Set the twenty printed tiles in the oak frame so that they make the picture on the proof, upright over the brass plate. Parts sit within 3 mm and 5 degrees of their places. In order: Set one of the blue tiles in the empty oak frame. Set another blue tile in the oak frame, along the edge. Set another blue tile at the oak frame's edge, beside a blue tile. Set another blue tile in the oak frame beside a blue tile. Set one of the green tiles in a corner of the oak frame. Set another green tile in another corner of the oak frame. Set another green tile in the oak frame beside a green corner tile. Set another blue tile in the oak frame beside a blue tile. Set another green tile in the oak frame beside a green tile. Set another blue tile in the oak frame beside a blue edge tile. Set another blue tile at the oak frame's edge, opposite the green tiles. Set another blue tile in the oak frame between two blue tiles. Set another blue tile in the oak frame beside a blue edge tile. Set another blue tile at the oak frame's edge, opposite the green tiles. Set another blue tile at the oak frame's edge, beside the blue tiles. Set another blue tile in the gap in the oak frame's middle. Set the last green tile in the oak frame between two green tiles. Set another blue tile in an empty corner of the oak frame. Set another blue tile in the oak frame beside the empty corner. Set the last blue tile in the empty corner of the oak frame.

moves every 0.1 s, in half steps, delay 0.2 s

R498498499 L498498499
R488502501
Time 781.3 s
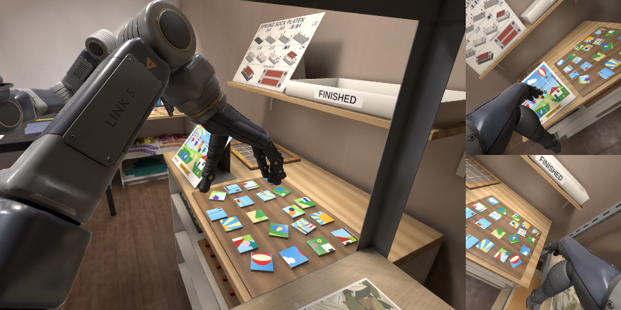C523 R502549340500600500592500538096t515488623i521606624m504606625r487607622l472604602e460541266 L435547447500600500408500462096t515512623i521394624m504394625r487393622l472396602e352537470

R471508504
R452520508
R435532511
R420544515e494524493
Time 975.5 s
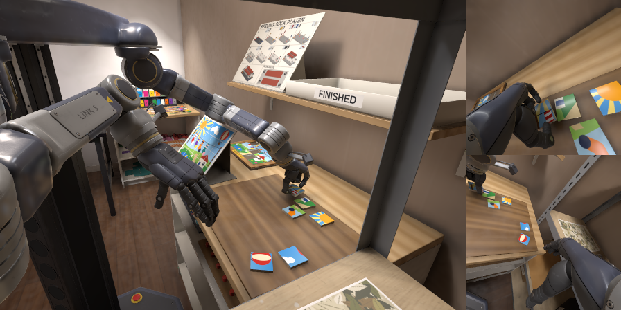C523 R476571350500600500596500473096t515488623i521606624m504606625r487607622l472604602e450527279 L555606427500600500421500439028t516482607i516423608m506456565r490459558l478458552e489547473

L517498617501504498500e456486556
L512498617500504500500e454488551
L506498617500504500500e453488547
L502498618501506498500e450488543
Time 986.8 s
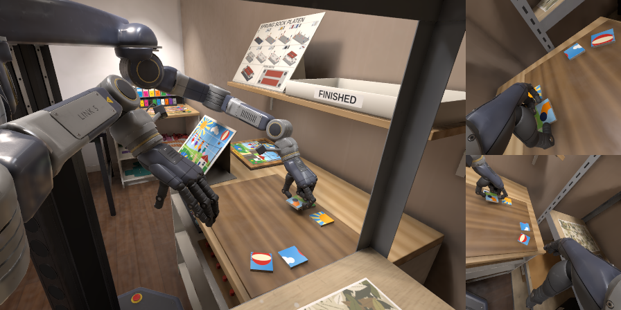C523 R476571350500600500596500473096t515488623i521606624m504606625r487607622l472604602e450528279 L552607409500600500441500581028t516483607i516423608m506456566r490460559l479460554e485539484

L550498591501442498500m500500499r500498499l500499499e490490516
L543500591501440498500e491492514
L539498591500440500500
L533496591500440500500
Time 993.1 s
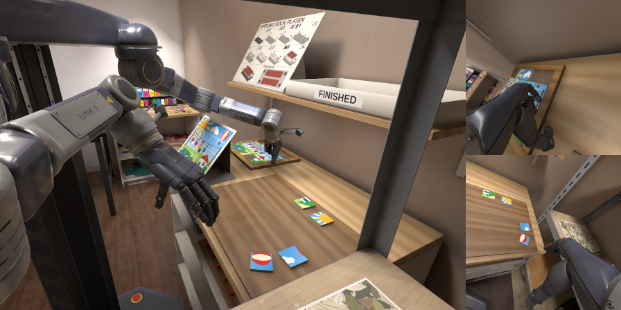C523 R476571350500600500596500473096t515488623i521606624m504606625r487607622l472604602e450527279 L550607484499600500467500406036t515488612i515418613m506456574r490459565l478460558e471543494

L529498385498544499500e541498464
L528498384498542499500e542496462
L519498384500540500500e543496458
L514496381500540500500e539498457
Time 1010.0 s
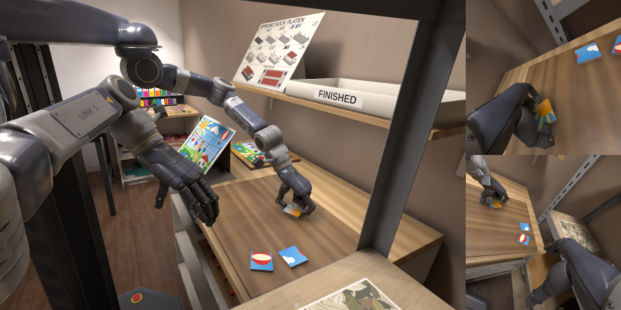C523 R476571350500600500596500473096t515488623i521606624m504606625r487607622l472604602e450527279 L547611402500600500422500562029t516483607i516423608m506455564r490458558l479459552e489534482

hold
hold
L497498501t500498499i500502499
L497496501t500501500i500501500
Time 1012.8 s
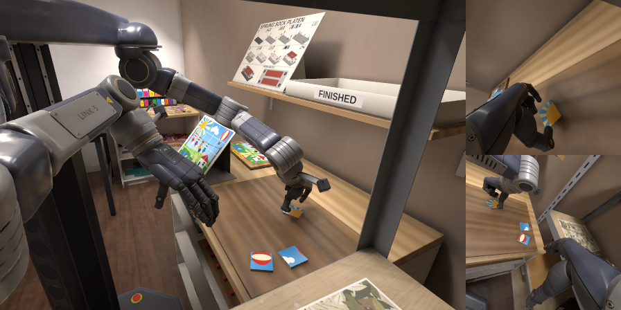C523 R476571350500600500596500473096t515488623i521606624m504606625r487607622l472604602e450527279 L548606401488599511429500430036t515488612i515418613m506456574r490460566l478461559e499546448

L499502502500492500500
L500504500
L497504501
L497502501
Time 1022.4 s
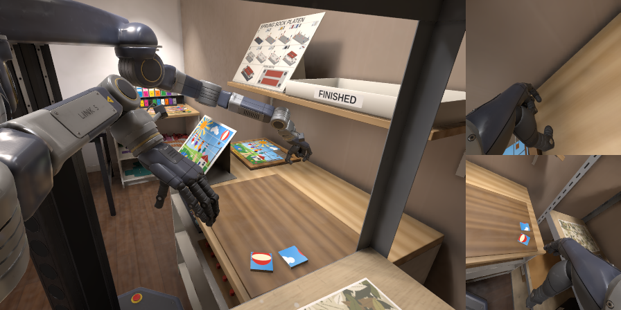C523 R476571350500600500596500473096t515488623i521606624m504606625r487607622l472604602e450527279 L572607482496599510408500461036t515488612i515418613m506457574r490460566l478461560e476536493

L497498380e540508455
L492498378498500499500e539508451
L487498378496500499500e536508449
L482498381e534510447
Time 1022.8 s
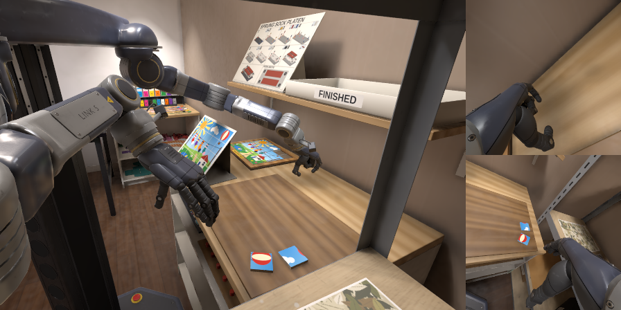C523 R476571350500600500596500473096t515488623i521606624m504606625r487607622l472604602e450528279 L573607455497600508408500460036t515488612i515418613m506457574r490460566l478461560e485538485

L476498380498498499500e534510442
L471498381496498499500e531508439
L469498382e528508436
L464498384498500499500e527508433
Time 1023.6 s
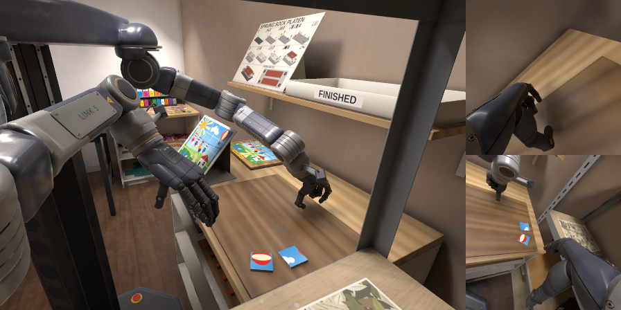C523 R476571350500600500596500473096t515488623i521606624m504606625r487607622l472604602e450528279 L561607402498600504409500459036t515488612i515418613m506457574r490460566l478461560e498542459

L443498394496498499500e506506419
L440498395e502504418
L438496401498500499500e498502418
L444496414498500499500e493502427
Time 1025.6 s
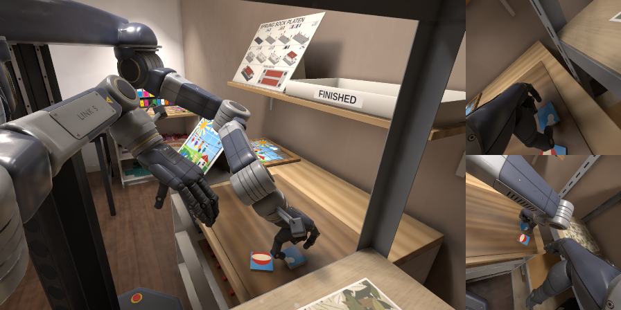C523 R476571350500600500596500473096t515488623i521606624m504606625r487607622l472604602e450527279 L536607357500600500409500458036t515488612i515418613m506457574r490460566l478461560e499544422

L499508504
L501516504500498500500
L500518504
L499516502
L497512501
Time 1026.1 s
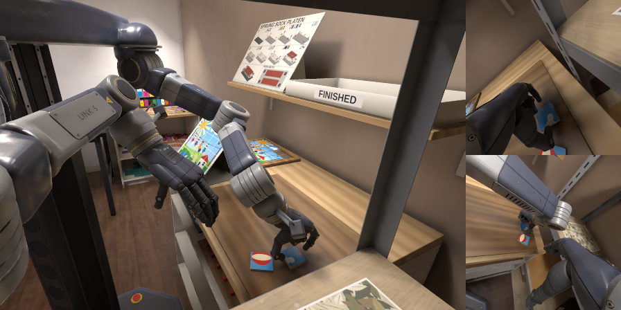C523 R476571350500600500596500473096t515488623i521606624m504606625r487607622l472604602e450527279 L536609357500600500410500457036t515488612i515418613m506457574r490460566l478461560e498545422

L497508501
hold
hold
hold
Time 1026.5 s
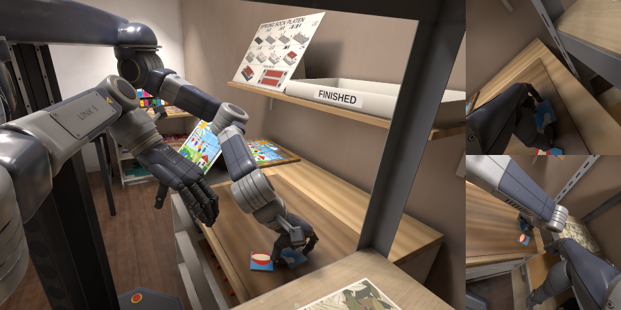C523 R476571350500600500596500473096t515488623i521606624m504606625r487607622l472604602e450527279 L536612357500600500410500457036t515488612i515418613m506457574r490460566l478461560e497546422

Lt501495495i501505495
hold
Li501505496
Lt500501501i500500499
Lt499499502i500503500m500500498r500500498l501499498
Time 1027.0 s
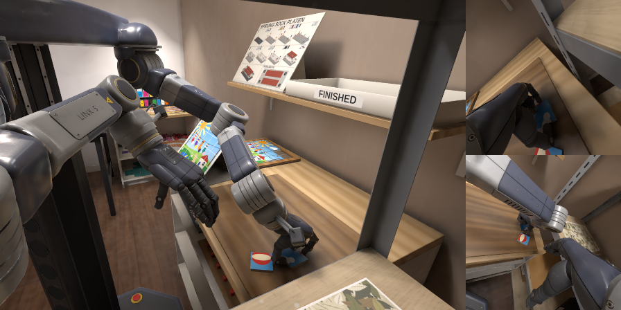C523 R476571350500600500596500473096t515488623i521606624m504606625r487607622l472604602e450528279 L536612357500600500410500457030t516484608i516422608m506457574r490460566l478461560e497546422

Lt499498501m500500497r500500497l501500497
L499496502t500496499i500504499m500500497l501500497
L497492501t501496498m500500497r500500497l501500497
L497484501i501504499m500500497r500500497
L499474502m500500497l500500498
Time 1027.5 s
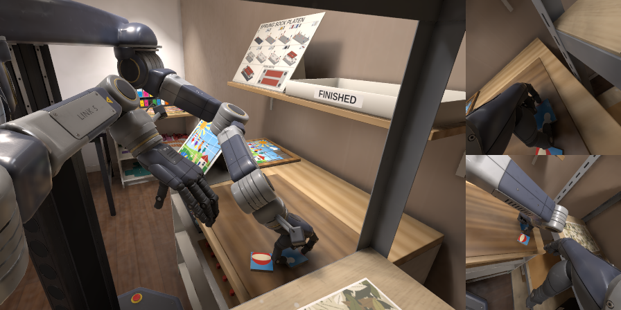C523 R476571350500600500596500473096t515488623i521606624m504606625r487607622l472604602e450527279 L536612357500600500410500457028t515483608i516424608m506456571r490460563l479461557e497546422

L504470508498502499500m500500497r500500497l500500498
L511474517500508500500m500500497e512484526
L523476530500520500500t500495498i500505499m500500497r500499498l500499498e516484544
L538478548500532500500e516486572
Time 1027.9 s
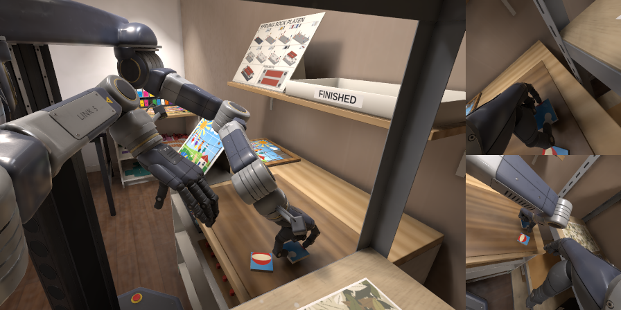C523 R476571350500600500596500473096t515488623i521606624m504606625r487607622l472604602e450527279 L537607358500600500409500458028t516483608i517424608m506456567r490460560l479461554e498545423

L541482558500542500500e511488591
L536486558500550500500i501506498m500499499r500499499l500499499e504486599
L526492552500556500500
L514496543500558500500
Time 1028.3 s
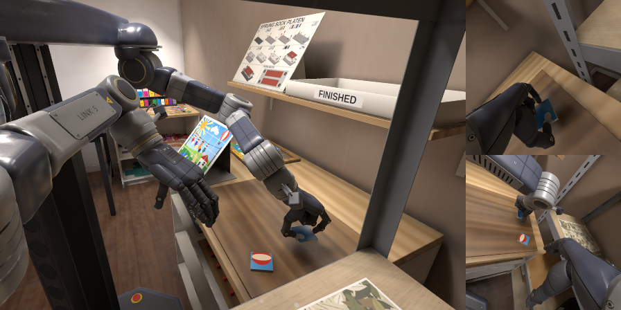C523 R476571350500600500596500473096t515488623i521606624m504606625r487607622l472604602e450528279 L545603368500600500401500484028t517483607i516423608m507456565r490459558l478460553e502542438

L505496534498556499500
L497498526498556499500e489480566
L490500522500558500500
L486500516500558500500
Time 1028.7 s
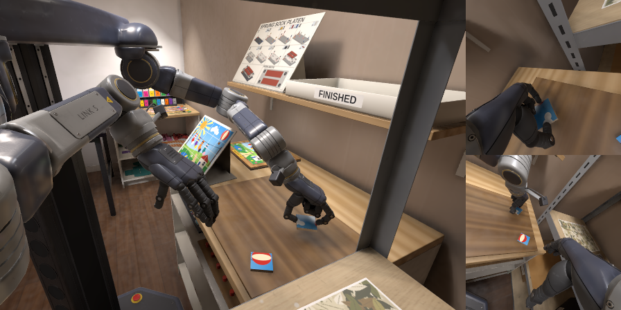C523 R476571350500600500596500473096t515488623i521606624m504606625r487607622l472604602e450528279 L548602377500600500404500527029t517483607i516423608m506455564r490459558l478459552e499540458

L481500512500558500500
L479500510500556500500
L476500506500556500500
L475502504500558500500
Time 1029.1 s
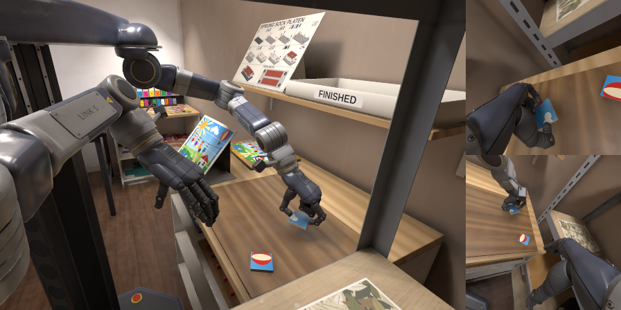C523 R476571350500600500596500473096t515488623i521606624m504606625r487607622l472604602e450528279 L545603381500600500425500566029t517483607i516423608m506455564r490459558l478459552e497535469

L473504503500558500500
L472504500500558500500
L470506500499558502500
L469508497499558502500e497526486
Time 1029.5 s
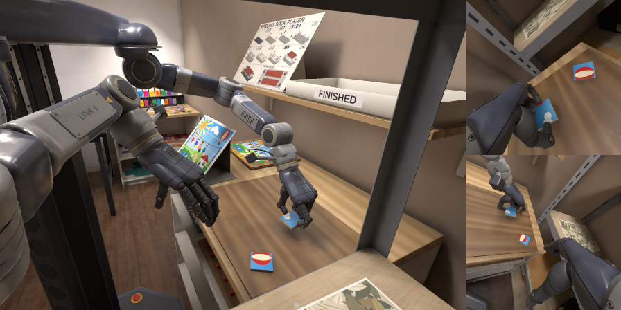C523 R476571350500600500596500473096t515488623i521606624m504606625r487607622l472604602e450528279 L540603381500600500460500592029t517483607i516423608m506455564r490459558l478459552e496532473

L470506495500556500500e503518480
L474506497500548500500e504518478
L482506498500536500500e503516480
L487506500500524500500t499496499r500499499e504508484
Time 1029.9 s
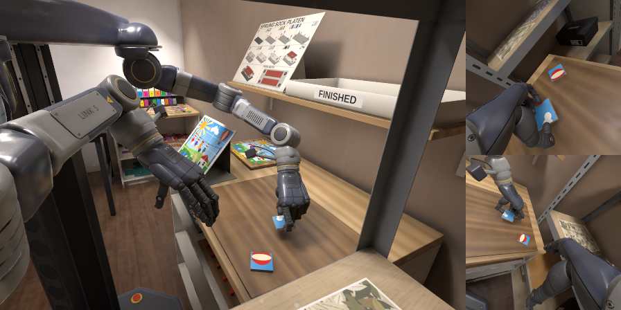C523 R476571350500600500596500473096t515488623i521606624m504606625r487607622l472604602e450527279 L534605381500600500501500600029t517483607i516423608m506455564r490459558l478459552e495537470

L492506499500514500500e504502489
L496508500
L497508501
hold
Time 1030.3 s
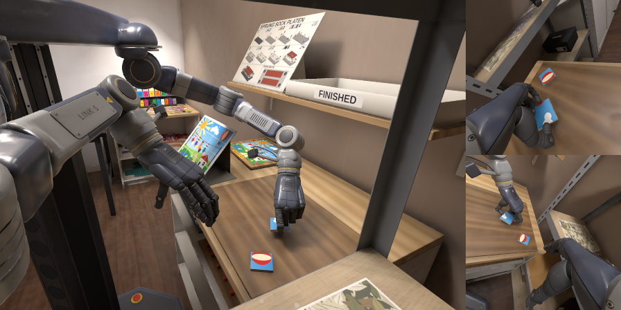C523 R476571350500600500596500473096t515488623i521606624m504606625r487607622l472604602e450527279 L532607381499600500517500599029t516483607i516424608m506455564r490458557l478459552e496539467

hold
L498498499
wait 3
L498498499
hold
hold
L498506499
L496514499
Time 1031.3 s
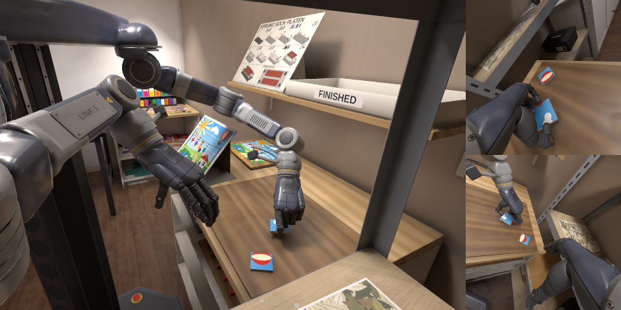C523 R476571350500600500596500473096t515488623i521606624m504606625r487607622l472604602e450528279 L532608380499600500517500599029t516483607i516424608m506455564r490458557l478459552e496540467

L496516501
L497514501
L497510501
L498504499
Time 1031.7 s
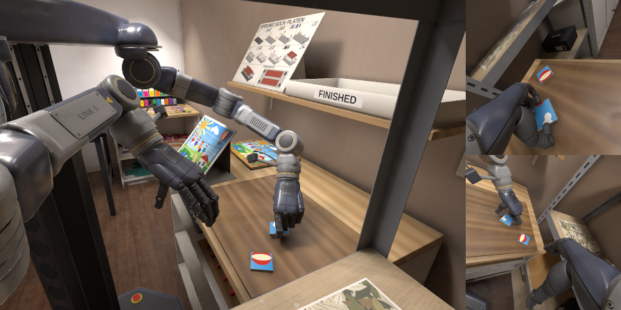C523 R476571350500600500596500473096t515488623i521606624m504606625r487607622l472604602e450528279 L532610380499600500517500599029t516483607i516424608m506455564r490458557l478459552e496541466

hold
L497500501
hold
hold
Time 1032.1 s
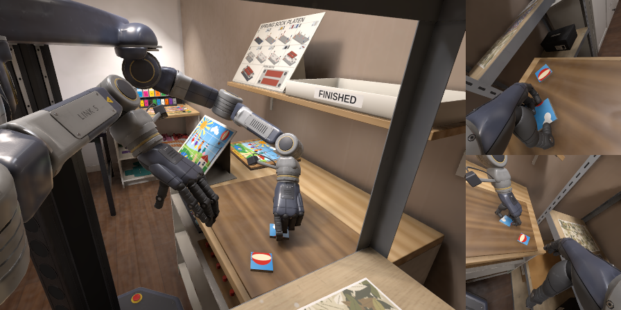C523 R476571350500600500596500473096t515488623i521606624m504606625r487607622l472604602e450528279 L532612380499600500517500599029t516483607i516424608m506455564r490458557l478459552e495542466

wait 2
L498498499t500498500i500503499
L498496499t500500501i500501500
L497494501t500502500i500498500
L497490501t500503501i500497501
L500484500t499505504i499494505m500500502r500501501l500500501
L498480499m500501505r500500503
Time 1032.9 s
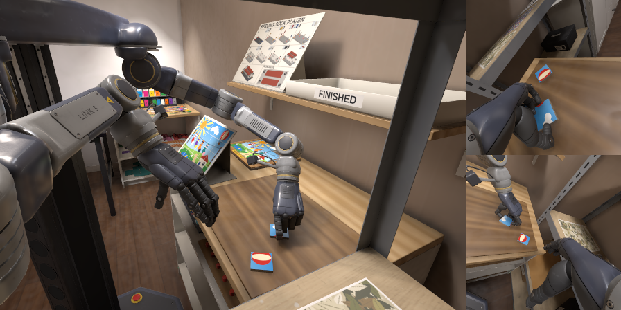C523 R476571350500600500596500473096t515488623i521606624m504606625r487607622l472604602e450528279 L532611380499600500517500599030t516484608i516423608m506455564r490458557l478459552e495542466

L498478499m500501507r500501504l501502505
L498480499501498498500m500500506
L498486499501492498500m500500505r500503504l500500503
L497494501500482500500t500499500r500502503l500500503e498490512
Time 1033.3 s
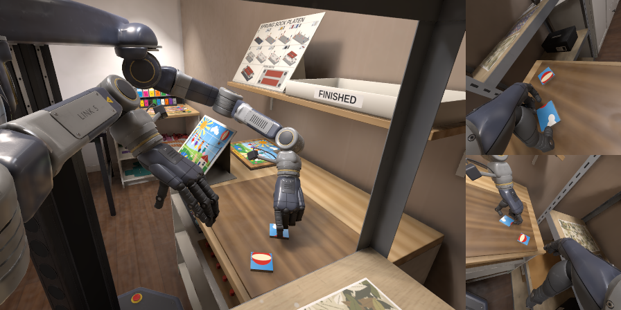C523 R476571350500600500596500473096t515488623i521606624m504606625r487607622l472604602e450528279 L532607380500600500517500599037t515489612i515418613m506457570r490459560l479460555e496540467

L499496502500470500500r500501503l500500502
L500494500500460500500
L498494499498452499500r500499501l500500501e498478523
L498496499500446500500r500499501
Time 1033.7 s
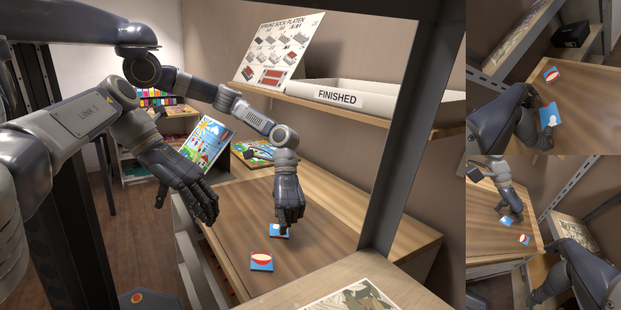C523 R476571350500600500596500473096t515488623i521606624m504606625r487607622l472604602e450527279 L532606380500600501499499600036t515488612i515418613m506456574r490461564l478461558e495538470

L498496499500442500500
L496496499500442500500r500500501
L496498499500444500500
L499500497500442500500
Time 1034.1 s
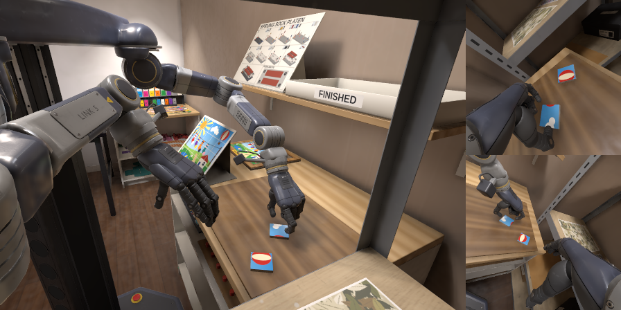C523 R476571350500600500596500473096t515488623i521606624m504606625r487607622l472604602e450528279 L532605380500600500459500591036t515488612i515418613m506456574r490460565l478461559e495532474

L499500497500440500500
L501500498500440500500
L500500500501442498500
L500502500501442498500
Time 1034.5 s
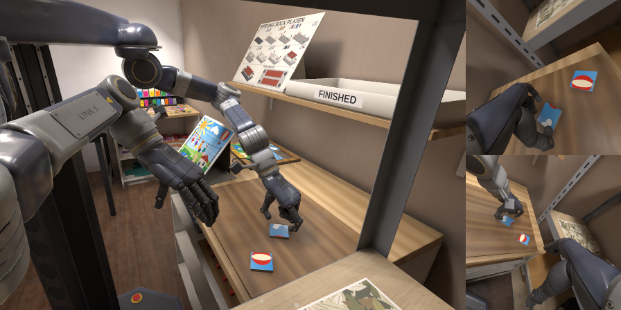C523 R476571350500600500596500473096t515488623i521606624m504606625r487607622l472604602e450528279 L532605380499600500424499565036t515488612i515418613m506456574r490460566l478461559e494537473

L500504500500448500500
L498504499500458500500
L498502499501472498500
L498502499501482498500e504504482
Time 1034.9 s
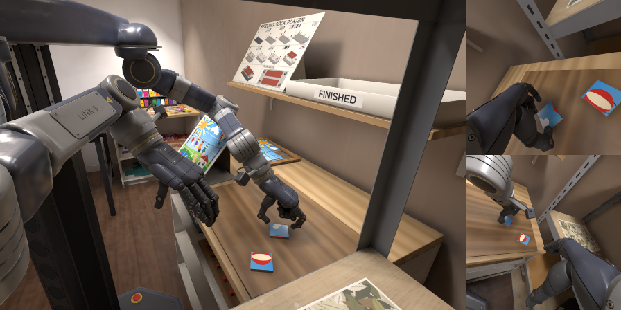C523 R476571350500600500596500473096t515488623i521606624m504606625r487607622l472604602e450528279 L532606380499600500404499529036t515488612i515418613m506456574r490460566l478461559e492548466

L500502500
L498504499500498500500
L497504501
L497502501
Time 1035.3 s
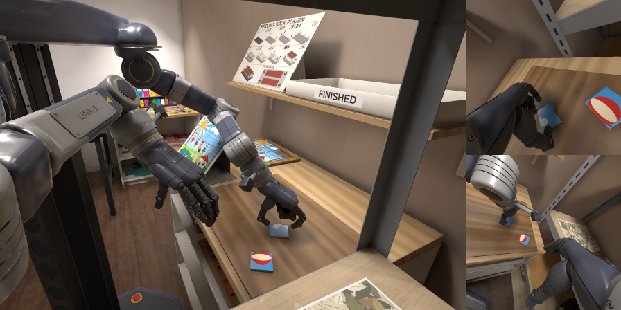C523 R476571350500600500596500473096t515488623i521606624m504606625r487607622l472604602e450527279 L532607380500600500402500518036t515488612i515418613m506456574r490460566l478461559e492550463

hold
L498500499
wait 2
L497508501
L497516501
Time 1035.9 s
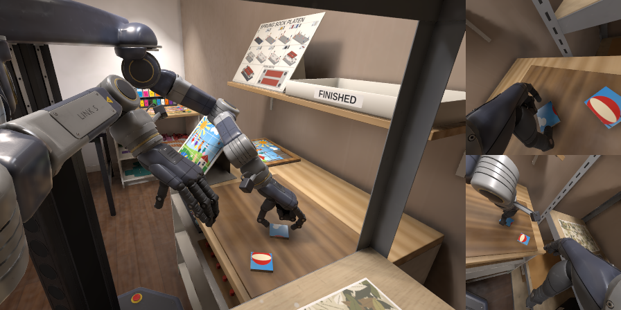C523 R476571350500600500596500473096t515488623i521606624m504606625r487607622l472604602e450527279 L532607379500600500402500518036t515488612i515418613m506456574r490460566l478461559e492550462

L497518501
L498516499
L498512499
L497508501
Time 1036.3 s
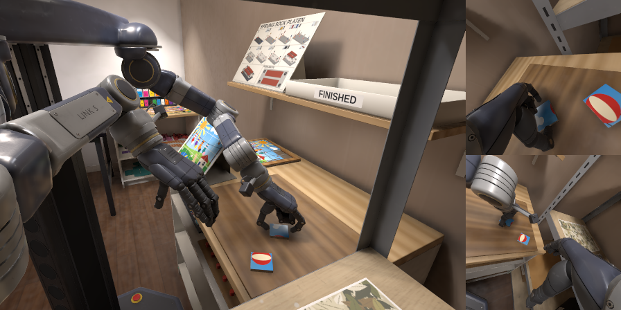C523 R476571350500600500596500473096t515488623i521606624m504606625r487607622l472604602e450527279 L532610380500600500402500518036t515488612i515418613m506456574r490460566l478461559e491552462

hold
Li500501500
hold
Lt500501500
hold
Lt501496495i501505495
Lt501495495
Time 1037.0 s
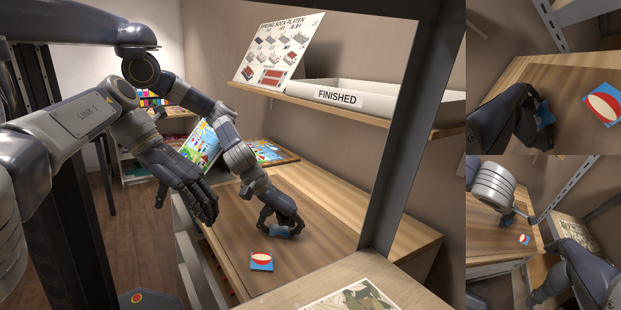C523 R476571350500600500596500473096t515488623i521606624m504606625r487607622l472604602e450527279 L532612379500600500402500518036t515488612i515418613m506456574r490460566l478461559e491552462

Lt501495496i501504496
Lt500500499i500499500
Lt500498500i500502500m500500499r500499499
Lt500497500i500504500m500500497r500500497l501500497
hold
L498494499t501496499i501504498m500500497r500500497
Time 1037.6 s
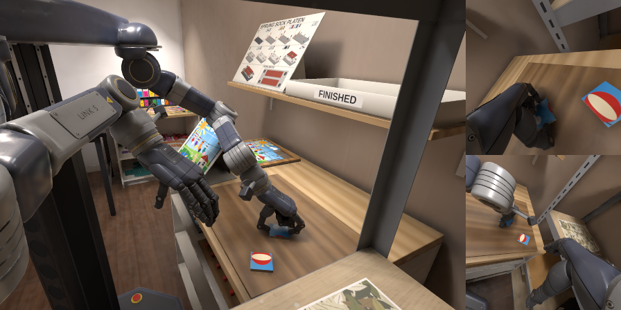C523 R476571350500600500596500473096t515488623i521606624m504606625r487607622l472604602e450527279 L532612379500600500402500518030t516484607i516422608m506456574r490460566l478461559e491552462

L498488499t501494498i501505498m500500497r500500497l500500498
L497478501m500500497l500500498
L499470504t500495499m500500497r500500497l500500498e509484503
L507476515m500500497l500499498e507482511
